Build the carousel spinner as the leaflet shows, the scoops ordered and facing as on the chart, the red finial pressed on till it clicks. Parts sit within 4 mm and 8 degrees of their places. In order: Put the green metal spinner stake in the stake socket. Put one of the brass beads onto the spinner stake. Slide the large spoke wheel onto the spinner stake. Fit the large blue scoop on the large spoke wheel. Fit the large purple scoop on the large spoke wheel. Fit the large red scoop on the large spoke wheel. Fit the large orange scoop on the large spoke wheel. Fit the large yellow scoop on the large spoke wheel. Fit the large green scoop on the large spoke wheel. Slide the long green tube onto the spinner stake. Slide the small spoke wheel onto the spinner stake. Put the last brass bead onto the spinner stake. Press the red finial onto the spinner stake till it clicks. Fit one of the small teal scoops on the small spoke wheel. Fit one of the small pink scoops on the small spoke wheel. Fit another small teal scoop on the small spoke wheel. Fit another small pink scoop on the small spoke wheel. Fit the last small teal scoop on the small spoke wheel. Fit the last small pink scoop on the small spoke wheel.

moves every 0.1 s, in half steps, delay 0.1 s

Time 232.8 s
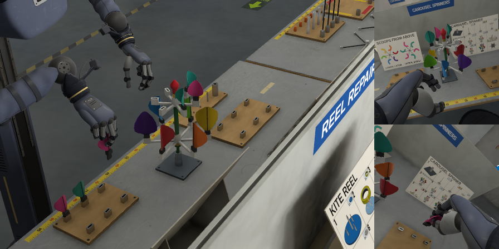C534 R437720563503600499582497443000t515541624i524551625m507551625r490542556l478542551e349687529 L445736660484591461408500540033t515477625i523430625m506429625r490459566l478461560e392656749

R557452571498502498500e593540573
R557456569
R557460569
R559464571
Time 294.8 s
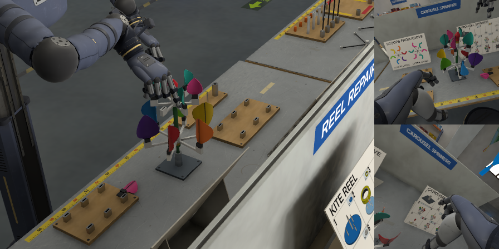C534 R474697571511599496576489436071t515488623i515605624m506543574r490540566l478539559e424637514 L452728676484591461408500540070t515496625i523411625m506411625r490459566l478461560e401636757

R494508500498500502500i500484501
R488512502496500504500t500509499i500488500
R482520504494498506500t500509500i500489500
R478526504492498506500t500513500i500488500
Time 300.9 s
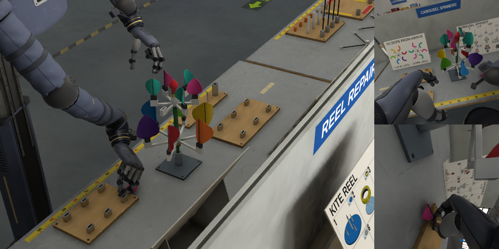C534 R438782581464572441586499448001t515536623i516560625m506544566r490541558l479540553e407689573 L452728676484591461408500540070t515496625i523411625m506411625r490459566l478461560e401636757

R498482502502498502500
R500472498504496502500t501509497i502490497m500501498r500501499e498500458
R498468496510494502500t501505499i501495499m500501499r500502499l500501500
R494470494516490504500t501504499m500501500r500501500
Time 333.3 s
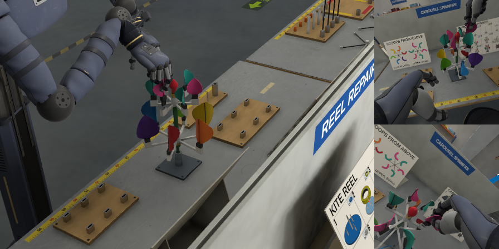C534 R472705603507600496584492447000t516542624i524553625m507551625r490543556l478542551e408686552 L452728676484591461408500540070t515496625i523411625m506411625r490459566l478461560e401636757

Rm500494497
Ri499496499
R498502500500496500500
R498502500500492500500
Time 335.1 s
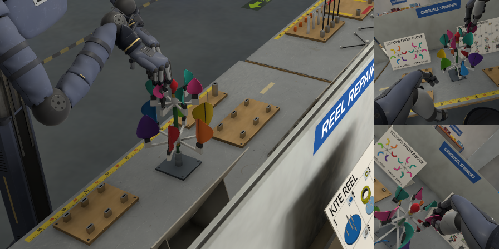C534 R471706603509599495592489462000t515541624i523553625m506551625r490543556l478542551e407685547 L452728676484591461408500540070t515496625i523411625m506411625r490459566l478461560e401636757

R498500500
R498502500
R498504500
R500508500
R500512500
R500518500
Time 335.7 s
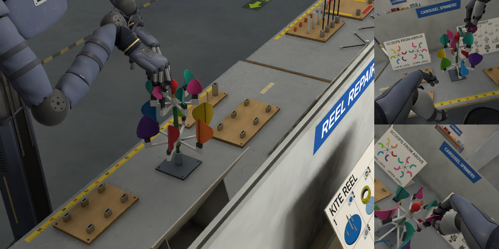C534 R471707603509599495592489462000t515541624i523553625m506551625r490543556l478542551e406686547 L452728676484591461408500540070t515496625i523411625m506411625r490459566l478461560e401636757

R500522500
R500518500
R500514498
hold
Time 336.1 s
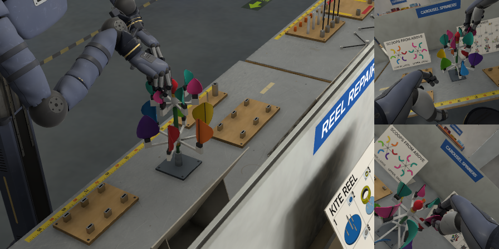C534 R471711603509599495592489461000t515541624i523553625m506551625r490543556l478542551e405686547 L452728676484591461408500540070t515496625i523411625m506411625r490459566l478461560e401636757

hold
R498500500
hold
hold
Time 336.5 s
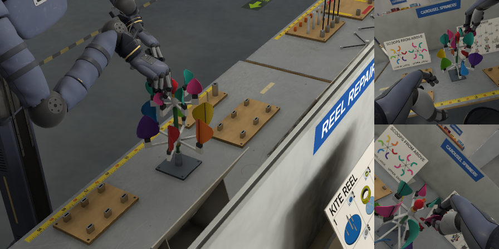C534 R471712603509599495592489461000t515541624i523553625m506551625r490543556l478542551e404687547 L452728676484591461408500540070t515496625i523411625m506411625r490459566l478461560e401636757

R500500500
hold
Rt499505498i500498499m500497498
Rt500499500i500499500m500499500
Rt500499500i500502500m500502500
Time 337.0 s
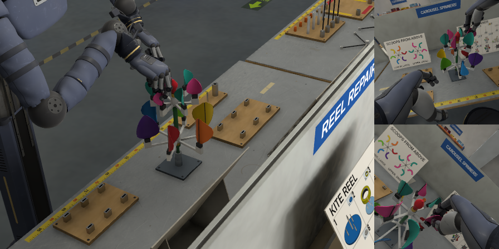C534 R471712603509599495592489461000t515541624i523553625m506551625r490543556l478542551e404687547 L452728676484591461408500540070t515496625i523411625m506411625r490459566l478461560e401636757

Rt500498500i500503500m500503500
Rt500497500i500505500m500504500
Rt500491500i500508500m500511500r500499502l500499501
Ri500508500m500511500r500497503l501497503
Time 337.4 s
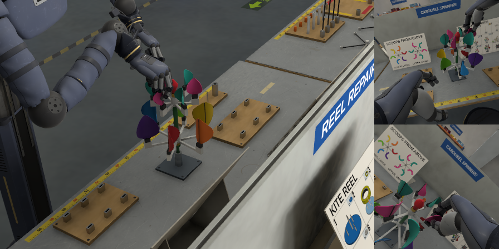C534 R471712603509599495592489461001t516538624i523556625m507554625r490543556l478542551e404687547 L452728676484591461408500540070t515496625i523411625m506411625r490459566l478461560e401636757

Rr500498506l500499504
Rt499497500r500499504l500499503
Rr500500503l501500505
Rr500500502
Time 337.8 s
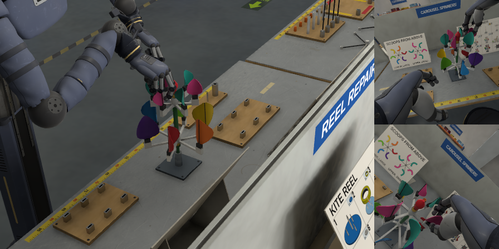C534 R471712603509599495592489461019t515530624i523564625m507564625r490540561l478540554e404687547 L452728676484591461408500540070t515496625i523411625m506411625r490459566l478461560e401636757

Rr500500502l501500504
Rr500500502l500500502
Rr500500502
Rr500500502
R500494500
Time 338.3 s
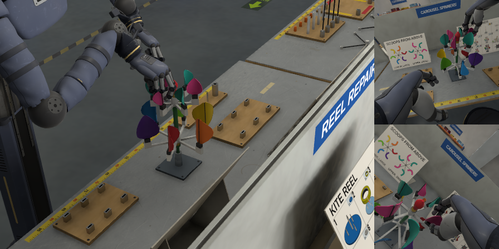C534 R471712603509599495592489461020t515529624i524564625m507565625r490540565l479539559e404687547 L452728676484591461408500540070t515496625i523411625m506411625r490459566l478461560e401636757

R500486500e510494498
R500474500
R500462500
R500454500
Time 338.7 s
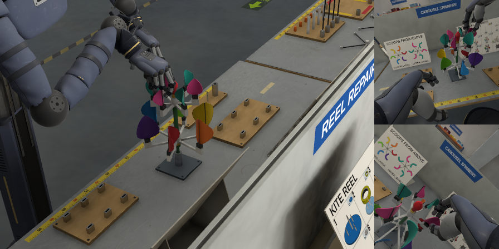C534 R471708603509599495592489461020t515529624i524564625m507565625r490540566l479539559e406686546 L452728676484591461408500540070t515496625i523411625m506411625r490459566l478461560e401636757

R500452498
R500456488t500490500i500510500m500509500
R502466470t500482500i500518500m500518500
R503478446t500482500i500518500m500518500e495486454
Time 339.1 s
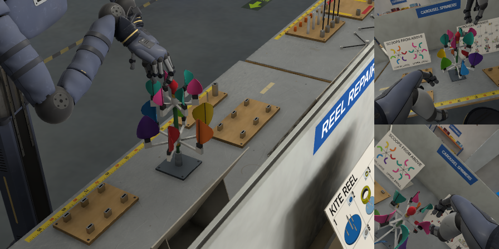C534 R471699601509599495592489462030t515524624i524569625m507569625r490540566l479539559e409684547 L452728676484591461408500540070t515496625i523411625m506411625r490459566l478461560e401636757

R505490420
R505496404
R505500400
R505502414
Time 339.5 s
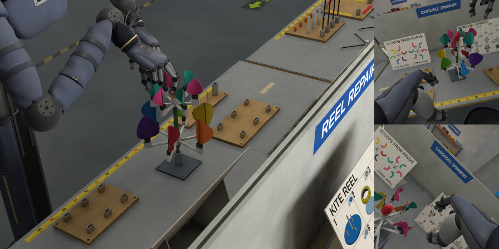C534 R472697584509599495592489462059t515510624i524584625m507584625r490540566l479539559e405681534 L452728676484591461408500540070t515496625i523411625m506411625r490459566l478461560e401636757

R503502436e471482448
R502500462
hold
hold
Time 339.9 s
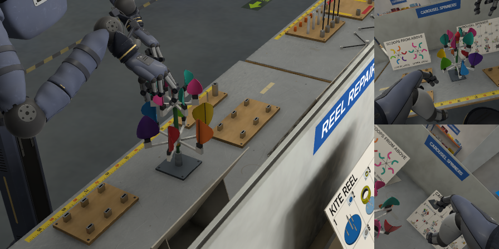C534 R472697572509599495592489462059t515509624i524584625m507584625r490540566l479539559e398678523 L452728676484591461408500540070t515496625i523411625m506411625r490459566l478461560e401636757

R500500500
hold
hold
hold
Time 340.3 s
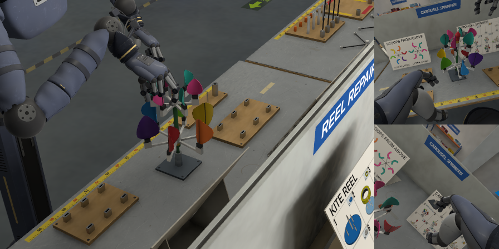C534 R472697572509599495592489462059t515509624i524584625m507584625r490540566l479539559e398678523 L452728676484591461408500540070t515496625i523411625m506411625r490459566l478461560e401636757

hold
hold
hold
hold
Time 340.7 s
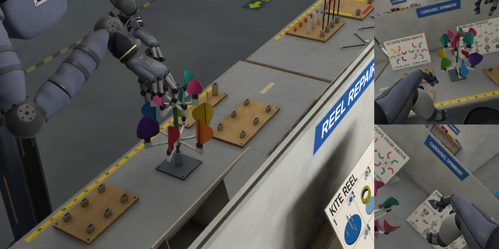C534 R472697572509599495592489461059t515509624i524584625m507584625r490540566l479539559e398678523 L452728676484591461408500540070t515496625i523411625m506411625r490459566l478461560e401636757

done
